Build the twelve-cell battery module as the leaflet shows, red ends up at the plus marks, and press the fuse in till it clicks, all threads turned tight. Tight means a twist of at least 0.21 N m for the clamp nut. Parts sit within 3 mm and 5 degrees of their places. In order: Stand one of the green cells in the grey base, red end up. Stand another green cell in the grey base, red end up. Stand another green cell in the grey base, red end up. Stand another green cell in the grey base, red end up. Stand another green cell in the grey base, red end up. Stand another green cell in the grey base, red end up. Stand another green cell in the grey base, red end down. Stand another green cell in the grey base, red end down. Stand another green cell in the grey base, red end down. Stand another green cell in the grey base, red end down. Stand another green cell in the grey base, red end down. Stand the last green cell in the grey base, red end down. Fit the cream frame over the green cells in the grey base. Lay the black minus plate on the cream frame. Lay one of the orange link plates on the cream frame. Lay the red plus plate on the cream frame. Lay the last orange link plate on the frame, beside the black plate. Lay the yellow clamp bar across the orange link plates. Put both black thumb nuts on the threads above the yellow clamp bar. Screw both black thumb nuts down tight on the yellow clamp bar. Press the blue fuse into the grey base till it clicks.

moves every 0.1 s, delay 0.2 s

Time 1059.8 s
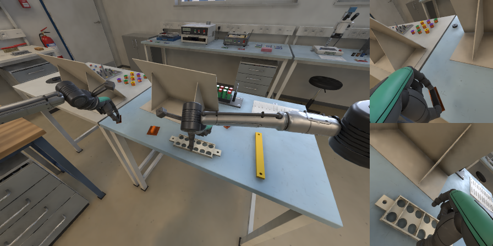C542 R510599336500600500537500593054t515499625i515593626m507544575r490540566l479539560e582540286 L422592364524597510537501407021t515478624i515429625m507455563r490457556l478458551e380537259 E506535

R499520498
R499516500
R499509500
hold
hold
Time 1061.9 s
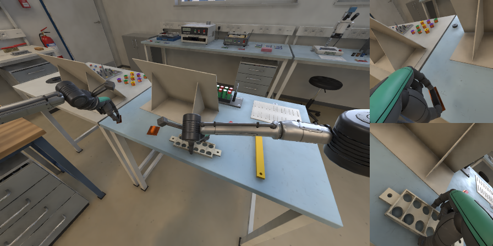C542 R509608336500600500535500594043t515507625i515586626m507544573r490540565l479539559e582544285 L422592364524597510537501407021t516478624i515429625m507455563r490457556l478458551e381537259 E506535

Rt501520498i501479498m500500497r500500497
Ri501480498m500500497l500500498
Rm500500497r500500497l500500498
R500498499 L501499498
R501490498m500500497r500501497l500501498 L507496490
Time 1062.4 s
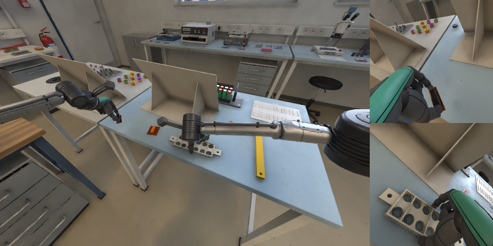C542 R509608336500600500535500594042t515508625i515585626m507544568r490540561l479540555e582544285 L422592364524597510537501407021t516478624i515429625m507455563r490457556l478458551e381537259 E506535

R502481497 L513492480
R506473490i502480498m500500497r500501498l500501498e510485498 L520487469
R511469482e516483495 L525485462
R516467475e521484491 L527485459
R519469471m500501499r499501499l500501499 L526485461
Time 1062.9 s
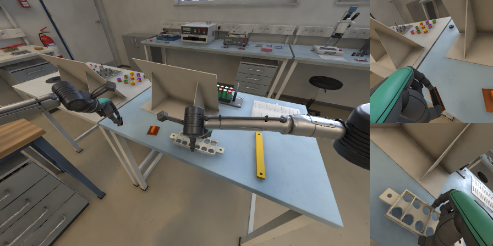C543 R511599333499600500535500594042t515508625i515585626m507544564r490541557l479541552e584540285 L429588354524597510537501407021t516478624i515429625m507455563r490457556l478458551e379536255 E506535

R520471469 L521488468t500480495
R520472469 L515493477
R519473471 L507496489
R517475473 L502498497
R514481479e514489489
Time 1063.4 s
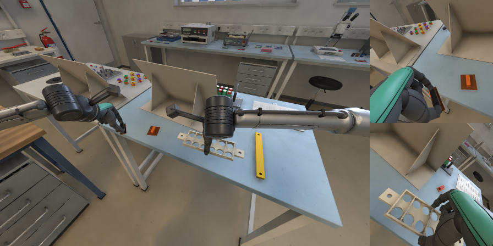C542 R521583317499600501535500594042t515508625i515585626m507545563r490542556l478542551e597534279 L439583337523597511537501407021t515478624i515429625m507455563r490457556l478458551e376534248 E506535

R510486485 L500500500
R505493492
hold
hold
hold
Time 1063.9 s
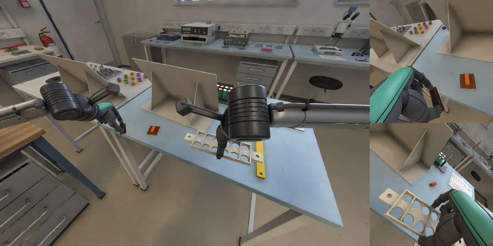C543 R527575309499600500535500594042t515508625i515585626m507545563r490542556l478542551e604529273 L439582337523597510537501407021t515478624i515429625m507455563r490457556l478458551e376534248 E506535

R500499500 B499497501
B498493503
B497488506
B495482508
B493476511
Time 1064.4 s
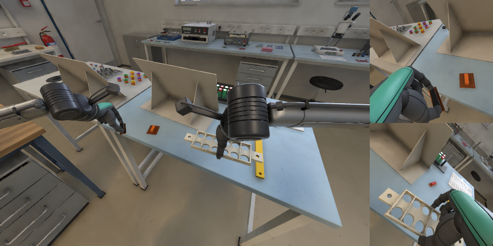C543 R527575309500600500535500594042t515508625i515585626m507545563r490542556l478542551e604529273 L440582337524597510537501407021t515478624i515429625m507455563r490457556l478458551e376534248 E506535

B492472513
Lt503480495 B491468515
B490463517
B489459518
B488456520
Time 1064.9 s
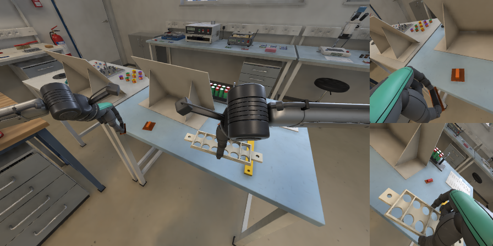C543 R527575309499600500535500594042t515508625i515585626m507545563r490542556l478542551e602529273 L440582337524597510537501407021t516478624i515429625m507455563r490457556l478458551e375534249 E506535

B487453522
B487449523
B486447524
B485445525
B485444525
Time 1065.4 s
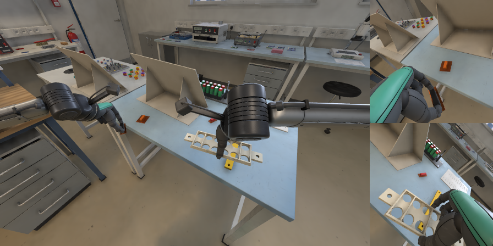C542 R527575309500600500535500594042t515508625i515585626m507545563r490542556l478542551e602529273 L440582337524597510537501407021t516478624i515429625m507455563r490457556l478458551e374534250 E506535

B485443526
B485443526
B485442526
B485443526
B485445525
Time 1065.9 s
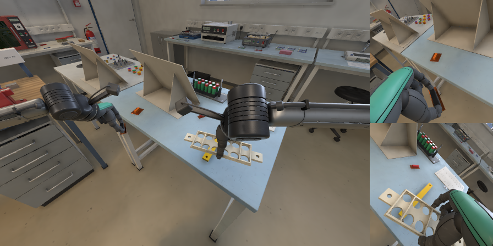C542 R527575309499600500535500594042t515508625i515585626m507545563r490542556l478542551e601529274 L440582337524597510537501407021t516478624i515429625m507455563r490457556l478458551e373534250 E506535

B486447524
B486448524
Lt500480495 B487451523
B488454521
B488457519
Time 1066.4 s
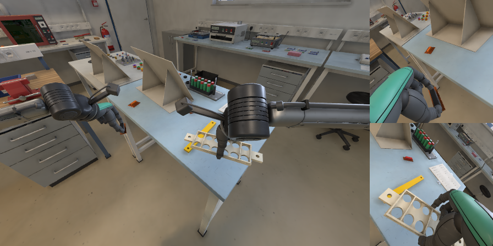C543 R527575309499600500535500594042t515508625i515585626m507545563r490542556l478542551e602529273 L439582337524597510537501407021t516478624i515429625m507455563r490457556l478458551e374534250 E506535

B489461517
B491466515
B492470514
B493475512
B494480509
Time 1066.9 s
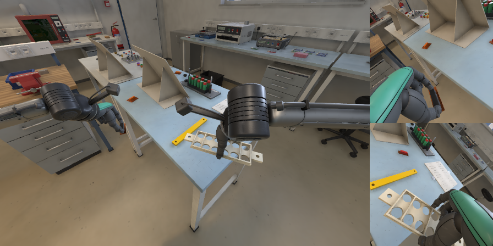C542 R527575309499600500535500594042t515508625i515585626m507545563r490542556l478542551e602529274 L439582337523597510537501407021t515478624i515429625m507455563r490457556l478458551e374534249 E506535

B495485507
B497490505
hold
Lt503480495 B500498501
B500496502
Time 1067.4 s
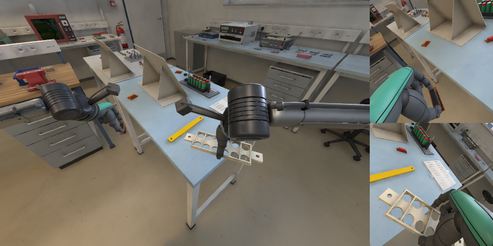C542 R527575309499600500535500594042t515508625i515585626m507545563r490542556l478542551e603529274 L439582337523597510537501407021t515478624i515429625m507455563r490457556l478458551e375534248 E506535

B501492504
B501489507
B501486509
B502483511
B502479513
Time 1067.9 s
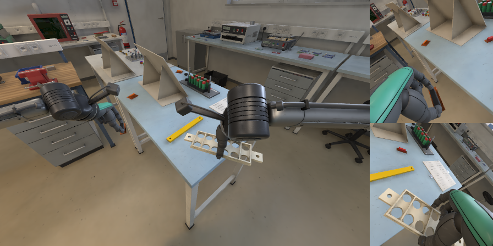C543 R527575309499600500535500594042t515508625i515585626m507545563r490542556l478542551e603529273 L439582337524597510537501407021t516478624i515429625m507455563r490457556l478458551e375534248 E506535

B502476515
B503473517
B504470519
B503466521
B504463523
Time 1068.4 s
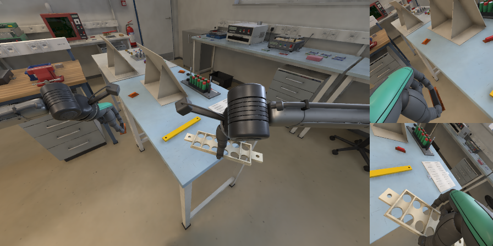C542 R527575309499600500535500594042t515508625i515585626m507545563r490542556l478542551e603529273 L440582337524597510537501407021t516478624i515429625m507455563r490457556l478458551e375534249 E506535

B504460525
B505458527
B505455528
B505452530
B505450532
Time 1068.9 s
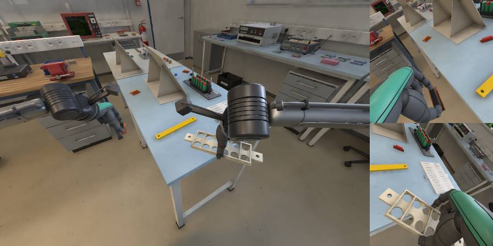C542 R527575309499600500535500594042t515508625i515585626m507545563r490542556l478542551e602529272 L440582337524597510537501407021t516478624i515429625m507455563r490457556l478458551e374534249 E506535

B506448533
B507445535
B507442536
B507440537
B507439539
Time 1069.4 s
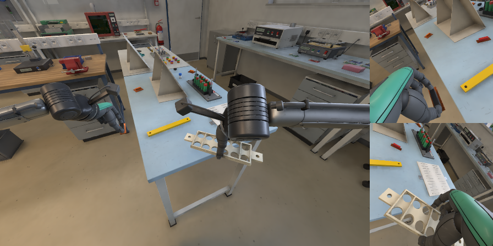C542 R527575309499600500535500594042t515508625i515585626m507545563r490542556l478542551e602529272 L440582337524597510537501407021t516478624i515429625m507455563r490457556l478458551e374534250 E506535

Rt502520498r500501500 B508437540
Lt500480495 B508435541
B508434542
B508433542
B509431543
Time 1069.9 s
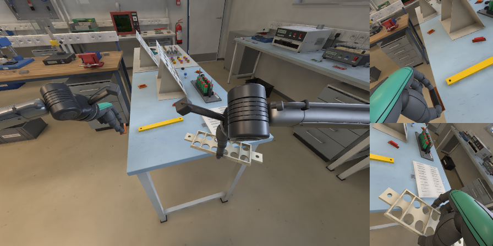C542 R527575309499600500535500594042t516508625i515585626m507545563r490543556l478542551e601529272 L440582337524597510537501407021t515478624i515429625m507455563r490457556l478458551e373534250 E506535

B509430544
B509429545
B509428545
B509427546
Lt503480495 B509427546
